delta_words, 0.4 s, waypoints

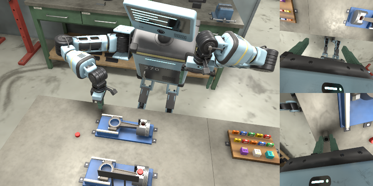R -172 874 797, -1 100 0, -14 0 -99, 21. L 276 623 721, 0 100 0, -97 0 24, 110. Base. Camera 1774, 3 70 72, 100 -5 0

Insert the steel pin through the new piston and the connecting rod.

R right 13 up 47 near 8 close 20 B500500500
